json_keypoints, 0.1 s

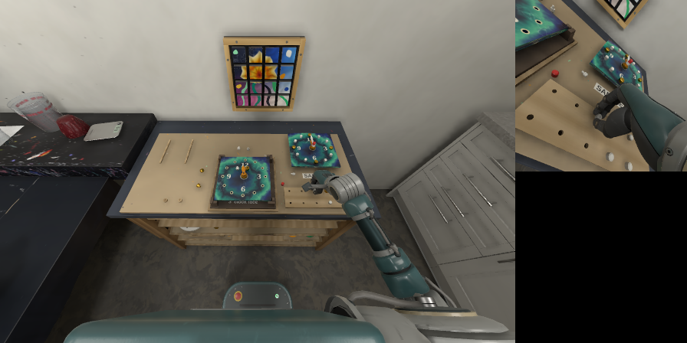R 481 -239 837, 1 0 -100, 100 -1 1, 4, tips 15 35 124, 23 54 126, 6 56 126, -10 43 56, -22 42 51. Base. Head 0 54. Camera 125 -4 1454, 59 0 -81, 0 -100 0
{"arm": {"points": [479.7, -239.1, 956.8, 468.9, -239.3, 836.7, 493.4, -239.5, 837.0], "thumb": [15.0, 35.3, 123.8], "index": [23.5, 53.9, 125.7], "middle": [5.7, 55.6, 125.7], "ring": [-9.9, 43.0, 55.6], "little": [-21.7, 41.7, 51.0]}, "base": [0.0, 0.0, 0.000], "head": [-0.001, 0.941]}

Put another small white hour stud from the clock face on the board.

{"arm": {"points": [479.6, -239.0, 955.3, 467.5, -239.3, 835.2, 494.3, -239.4, 835.5], "thumb": [15.0, 34.3, 123.9], "index": [23.5, 55.9, 125.7], "middle": [5.7, 57.6, 125.8], "ring": [-10.0, 43.2, 55.2], "little": [-21.2, 41.2, 51.5]}}
